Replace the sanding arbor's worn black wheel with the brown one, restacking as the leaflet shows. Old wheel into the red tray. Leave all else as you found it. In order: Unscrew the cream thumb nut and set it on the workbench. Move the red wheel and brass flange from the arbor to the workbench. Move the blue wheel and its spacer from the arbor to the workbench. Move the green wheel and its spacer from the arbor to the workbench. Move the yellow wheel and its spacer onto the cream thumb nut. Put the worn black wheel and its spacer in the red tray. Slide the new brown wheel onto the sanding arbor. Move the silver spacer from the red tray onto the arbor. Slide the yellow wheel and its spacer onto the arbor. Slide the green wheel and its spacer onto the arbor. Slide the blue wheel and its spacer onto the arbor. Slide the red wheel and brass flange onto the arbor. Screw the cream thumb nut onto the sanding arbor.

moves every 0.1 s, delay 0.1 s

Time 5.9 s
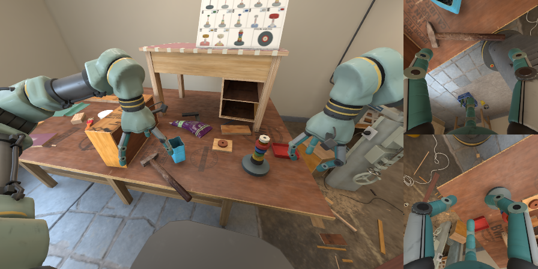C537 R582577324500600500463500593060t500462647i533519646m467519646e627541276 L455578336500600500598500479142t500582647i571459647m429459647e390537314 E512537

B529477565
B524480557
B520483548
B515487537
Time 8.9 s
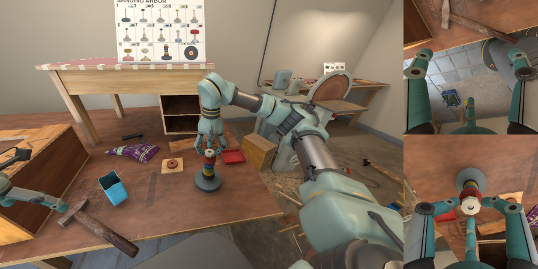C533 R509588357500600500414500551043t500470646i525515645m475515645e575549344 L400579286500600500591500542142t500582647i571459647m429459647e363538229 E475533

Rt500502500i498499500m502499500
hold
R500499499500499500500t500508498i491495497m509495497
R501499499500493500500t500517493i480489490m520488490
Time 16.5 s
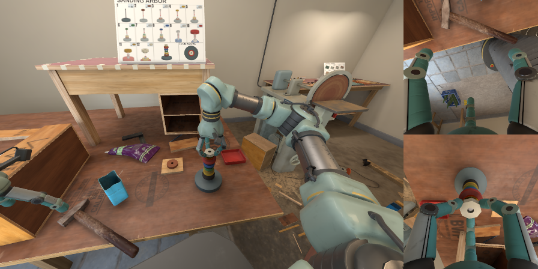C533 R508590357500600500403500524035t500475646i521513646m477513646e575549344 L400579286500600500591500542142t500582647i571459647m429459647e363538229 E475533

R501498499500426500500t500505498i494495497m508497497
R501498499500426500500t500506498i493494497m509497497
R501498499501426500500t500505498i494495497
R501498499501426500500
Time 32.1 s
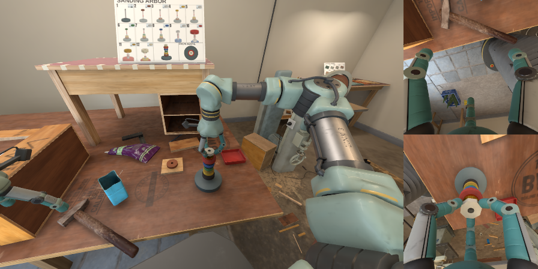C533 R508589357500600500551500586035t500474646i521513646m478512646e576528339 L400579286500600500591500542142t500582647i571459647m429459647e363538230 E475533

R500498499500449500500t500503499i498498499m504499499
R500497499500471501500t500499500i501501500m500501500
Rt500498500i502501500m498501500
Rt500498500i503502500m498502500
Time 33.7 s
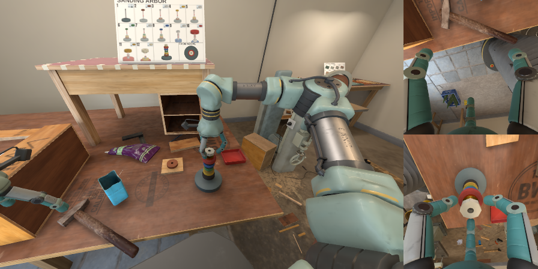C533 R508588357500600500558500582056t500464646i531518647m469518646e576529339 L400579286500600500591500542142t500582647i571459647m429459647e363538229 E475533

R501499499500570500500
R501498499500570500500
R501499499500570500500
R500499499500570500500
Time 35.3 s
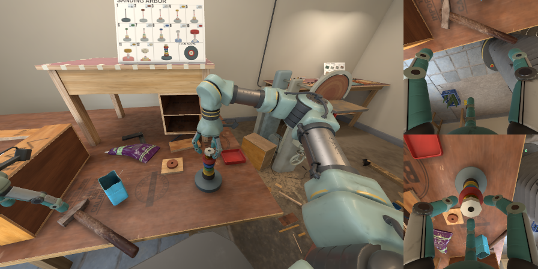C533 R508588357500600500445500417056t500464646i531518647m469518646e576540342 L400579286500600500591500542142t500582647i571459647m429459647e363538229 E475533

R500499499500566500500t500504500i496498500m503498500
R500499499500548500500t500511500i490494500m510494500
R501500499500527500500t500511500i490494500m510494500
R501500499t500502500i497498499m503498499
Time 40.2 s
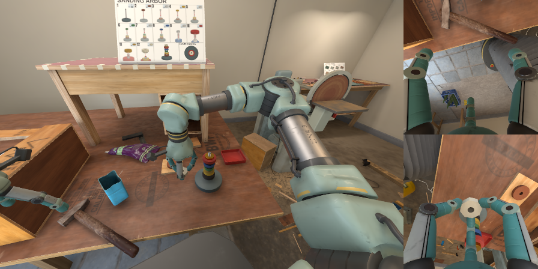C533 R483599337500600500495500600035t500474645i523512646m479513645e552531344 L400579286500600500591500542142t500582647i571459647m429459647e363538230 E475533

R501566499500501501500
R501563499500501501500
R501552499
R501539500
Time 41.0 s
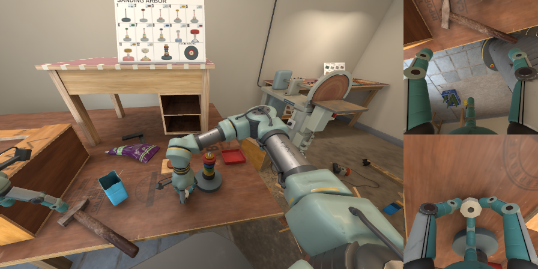C533 R483631337500600500496500600035t500474645i523512646m479512645e549551348 L400579286500600500591500542142t500582647i571459647m429459647e363538229 E475533

hold
R501499500
Rt500506498i491495496m507496497
Rt500502499i497498499m502499499
Rt500499500i501500500m499500500
Rt500498500i502501500m498501500
R501496499t500499500i501500500m500501500
R501484499t500499500i501501500m499501500
R501469499t500494500i506504500m494504500
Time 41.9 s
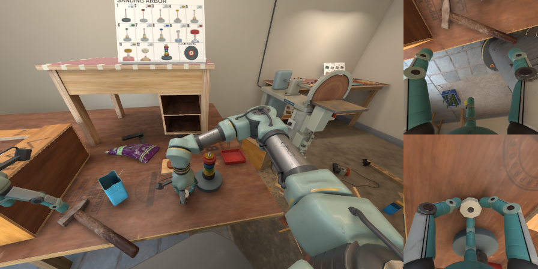C533 R483631337500600500496500600039t500472646i524513646m477513645e549551348 L400579286500600500591500542142t500582647i571459647m429459647e363538230 E475533

R501450500t500485501i513508501m486508501
R501437499i512507501m487508501
R501429499m491505501
R502426500t500497500m495503500
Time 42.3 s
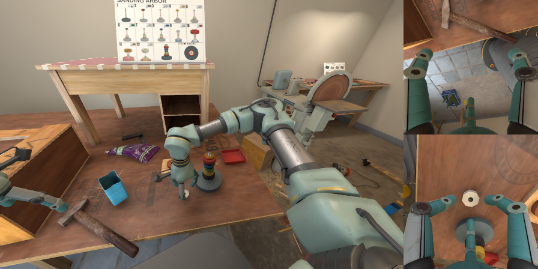C533 R483618337500600500496500600064t500459647i534520647m466520646e551543347 L400579286500600500591500542142t500582647i571459647m429459647e363538229 E475533

R508427504i502501500
R515430510t500499500
R528441520i501501500
R540454529
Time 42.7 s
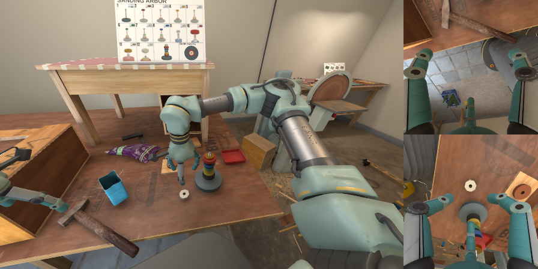C533 R484595339500600500496500600072t500456647i538522647m462522646e555529343 L400579286500600500591500542142t500582647i571459647m429459647e363538230 E475533

R550471537
R554485540
R550494536
R541499529
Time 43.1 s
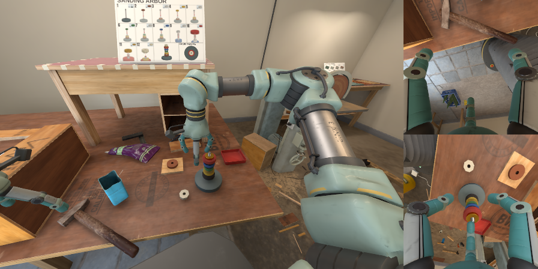C533 R498583349499600500496500600073t500456647i538522647m461522646e568523339 L400579286500600500591500542142t500582647i571459647m429459647e363538230 E475533

R525500518
R513500509
R504499502
hold
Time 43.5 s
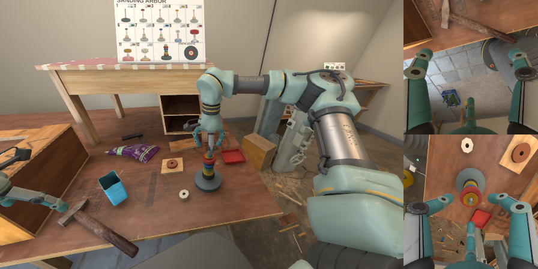C533 R508584357499600500496500600073t500456647i538522647m461522646e576524337 L400579286500600500591500543142t500582647i571459647m429459647e363538229 E475533

hold
hold
R500510499
R500521499
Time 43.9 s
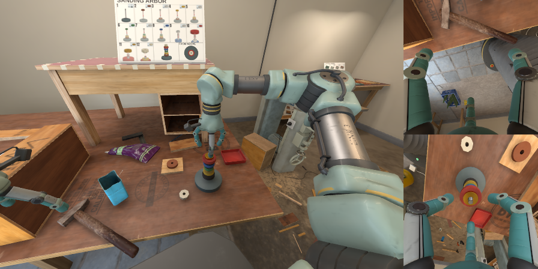C533 R508583357500600500496500600073t500456647i538522647m461522646e576524337 L400579286500600500591500542142t500582647i571459647m429459647e363538230 E475533

R500533499
R501536499t500504500i496498500m503498500
R501529499t500512500i490494500m510494500
R501517499t500512500i490494500m510494500
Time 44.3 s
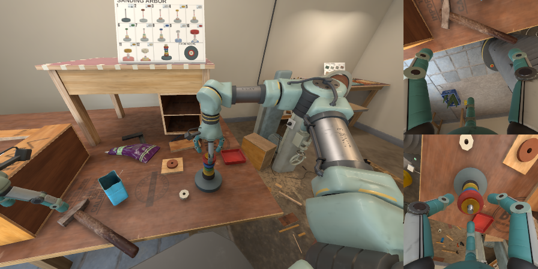C533 R508593357500600500496500600069t500458647i536521647m463522646e576529339 L400579286500600500591500542142t500582647i571459647m429459647e363538229 E475533

Rt500502500i497498500m502499500
R501501499t500504499i494496498m506497499
Rt500508497i489494496m510494497
R501498500t500510497i487493496m512493496
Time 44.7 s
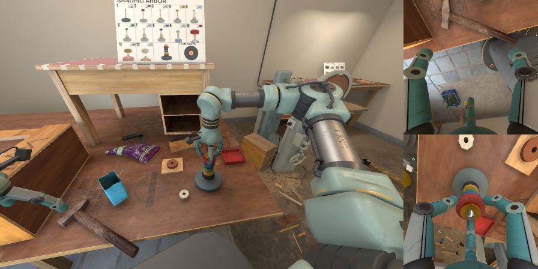C533 R508596357500600500496500600053t500466646i530517646m470518646e577531340 L400579286500600500591500542142t500582647i571459647m429459647e363538230 E475533

R501489499
R500478499
R500465499
R502457497
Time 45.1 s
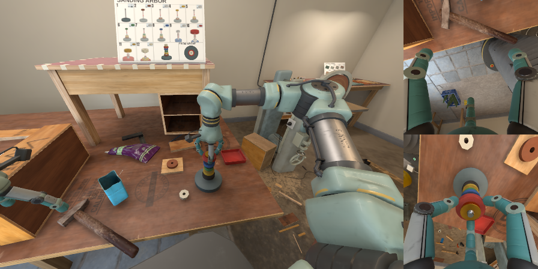C533 R508593357500600500496500600052t500467646i529517646m470517646e577530339 L400579286500600500591500542142t500582647i571459647m429459647e363538229 E475533

R512459489
R524467479
R538480468
R547491461
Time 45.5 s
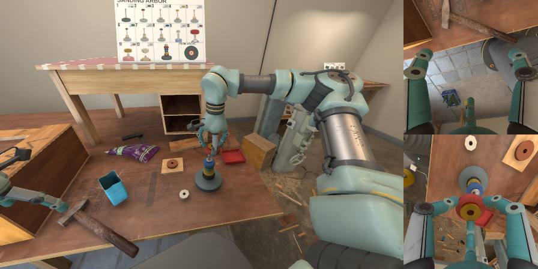C533 R513581354500600500496500600052t500467646i529517646m470517646e580524336 L400579286500600500591500542142t500582647i571459647m429459647e363538229 E475533

R550505458
R548517459
R538534466e538525485
R527548476e528527491
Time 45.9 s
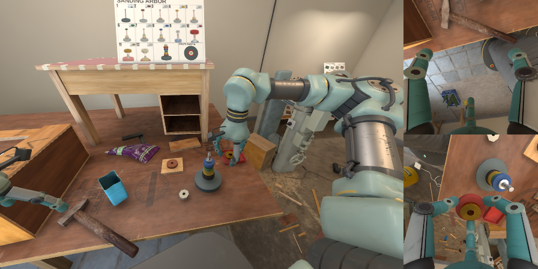C533 R528583341499600500496499600051t500467646i529517646m470517646e595527329 L400579286500600500591500543142t500582647i571459647m429459647e363538230 E475533

R515559486
R507565493
R502566497
R501567498
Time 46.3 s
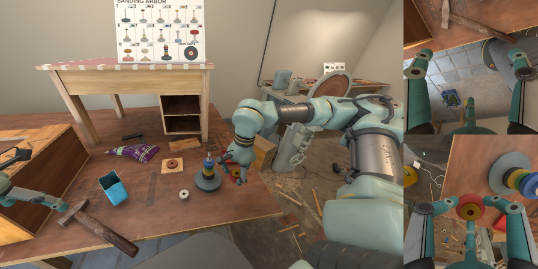C533 R533602337500600500496500600051t500467646i529517646m470517646e602536327 L400579287500600500591500542142t500582647i571459647m429459647e363538230 E475533

R501565498
R501562498
R500551498i489493497m511495497
R500538499
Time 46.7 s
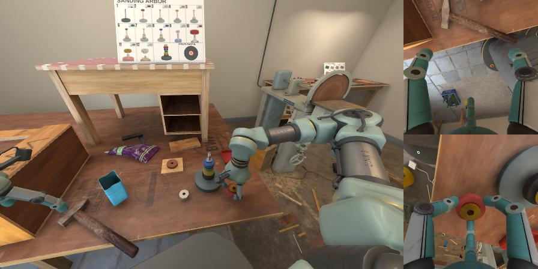C533 R533624336500600500496500600051t500467646i529517646m470517646e601546330 L400579286500600500591500542142t500582647i571459647m429459647e363538230 E475533

R500522499
hold
hold
hold
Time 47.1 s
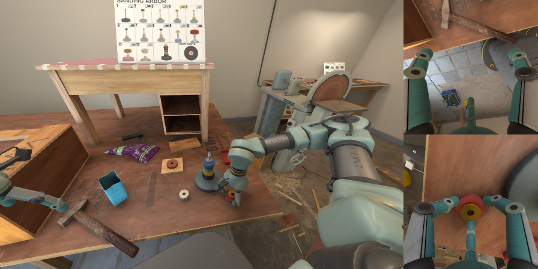C533 R533632336500600500496500600051t500467646i529517646m470517646e600551332 L400579286500600500591500542142t500582647i571459647m429459647e363538230 E475533

hold
Rt500506498i491494497m508496497
Rt500502499i497498499m503499499
Rt500499500i501500500m499500500
Rt500498500i502501500m499501500
Rt500499500i501501500
Rt500498500i502501500m498501500
R500495500t500496500i503502500m497502500
R500483499i503502500
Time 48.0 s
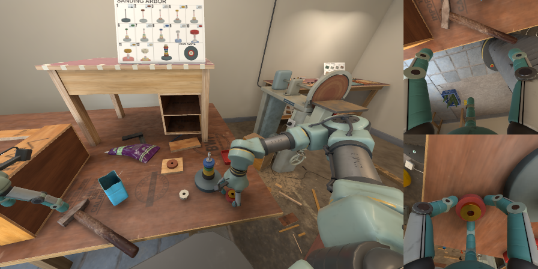C533 R533632336500600500496500600056t500464646i532518646m468518646e600551332 L400579286500600500591500542142t500582647i571459647m429459647e363538230 E475533

R500468500
R500450499
R500437499t500499500e504469492
R500429499t500499501m499500501
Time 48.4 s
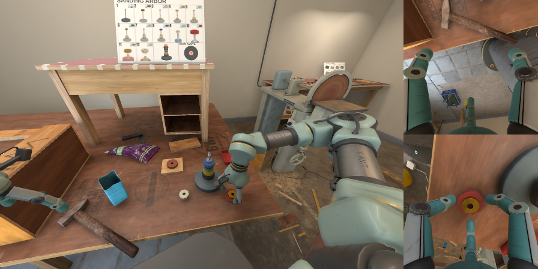C533 R533624337500600500497500600063t500461646i534520646m466520646e601548331 L400579286500600500591500542142t500582647i571459647m429459647e363538230 E475533

R499426500
R494427504
R487430510
R474440520
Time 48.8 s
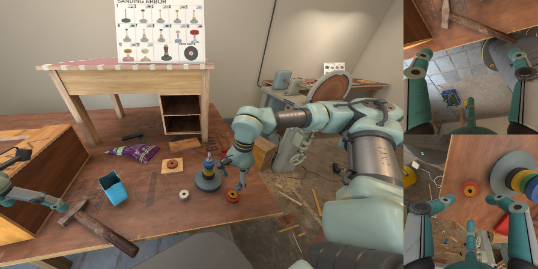C533 R533602337499600500496500600064t500460647i535520646m465520647e603537328 L400579286500600500591500542142t500582647i571459647m429459647e363538230 E475533

R463452530
R453470538
R449484542
R453494538
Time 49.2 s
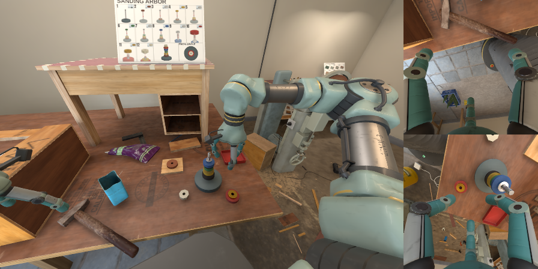C533 R523585346500600500496500600064t500460647i535520646m465520647e592527331 L400579287500600500591500542142t500582647i571459647m429459647e363538230 E475533

R462499531
R477500519
hold
hold
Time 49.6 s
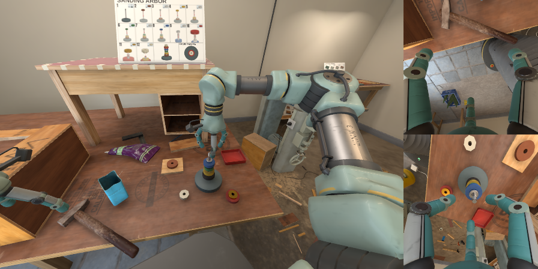C533 R509584356500600499496501600064t500460647i535520646m465520647e577524337 L400579286500600500591500542142t500582647i571459647m429459647e363538229 E475533

hold
hold
R500499499
R500503499
R500511499
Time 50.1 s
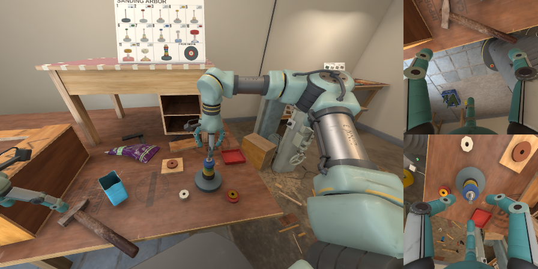C533 R508584357500600500496500600064t500460647i535520646m465520647e576525337 L400579286500600500591500543142t500582647i571459647m429459647e363538229 E475533

R501524499
R501537499
R501543499
R501542499
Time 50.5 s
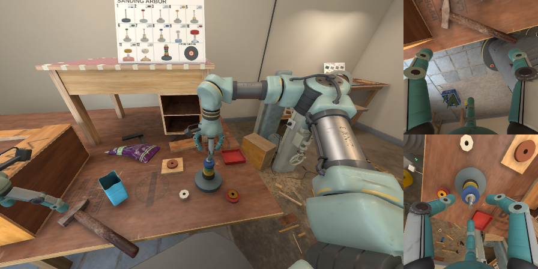C533 R508590357500600500496500600064t500460647i535520646m465520647e576528339 L400579286500600500591500542142t500582647i571459647m429459647e363538230 E475533

R501532499t500509500i493496500m508496500
R501520499t500513500i490494500m511494500
R501510499t500505500i496498500m504498500
Rt500505498i494497498m506496498
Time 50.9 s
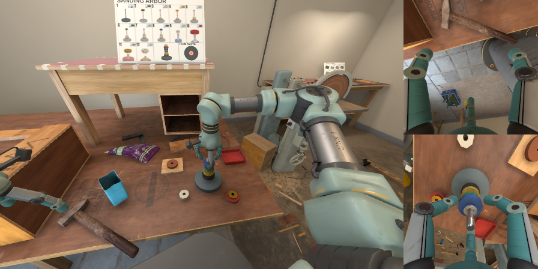C533 R508602357500600500496500600051t500467647i529517646m471517647e577534340 L400579286500600500591500542142t500582647i571459647m429459647e363538229 E475533

Rt500507497i491495497m509494496
Rt500510497i487493496m513492495
R500494499m512493496
R500486499m512494496
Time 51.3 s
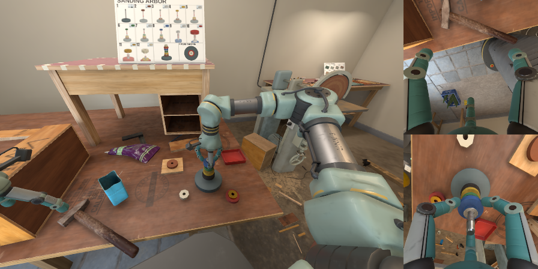C533 R508603357500600500496500600044t500470646i526515646m474515646e577535341 L400579286500600500591500542142t500582647i571459647m429459647e363538229 E475533

R500474499
R500463499
R501455499e496473492
R501453499
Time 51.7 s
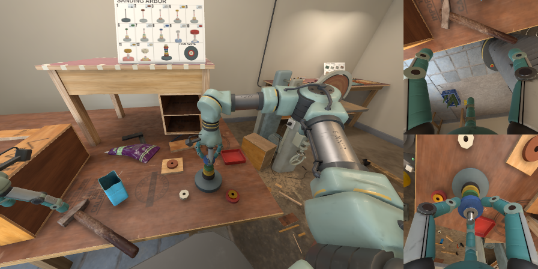C533 R508597357500600500496500600044t500470646i526515646m474515646e577532340 L400579286500600500591500542142t500582647i571459647m429459647e363538229 E475533

R503457491
R506465477
R510475460
R514486446
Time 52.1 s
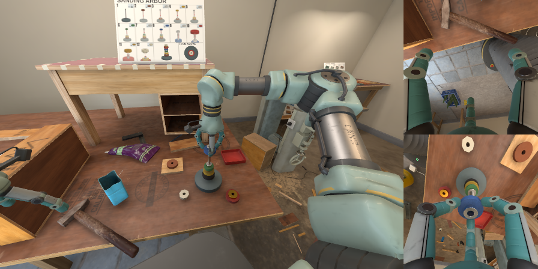C533 R509583355500600500496500600044t500471646i526515646m474515646e577523336 L400579286500600500591500543142t500582647i571459647m429459647e363538229 E475533

R516498438
R516511436
R514526444
R511542457
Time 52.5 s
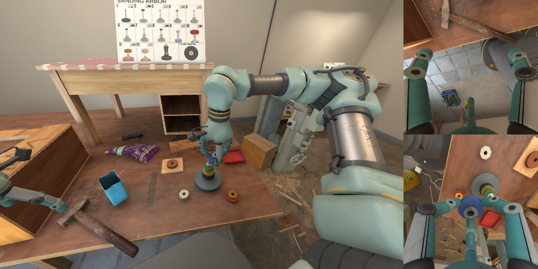C533 R513581337500600501496499600044t500471646i526515646m474515646e584522333 L400579286500600500591500542142t500582647i571459647m429459647e363538230 E475533

R507555473
R504563486
R502566494
R501567497
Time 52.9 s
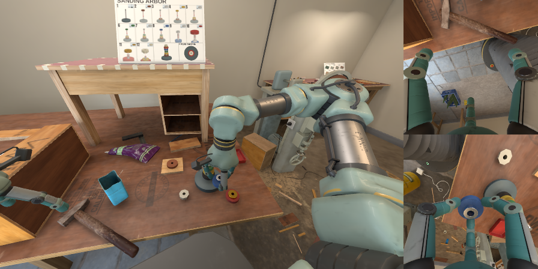C533 R516597326500600500496500600044t500471646i526515646m474515646e585531336 L400579287500600500591500542142t500582647i571459647m429459647e363538230 E475533

R500566498500500500500
R500565498
R500557499e489533509
R501546499e492527506
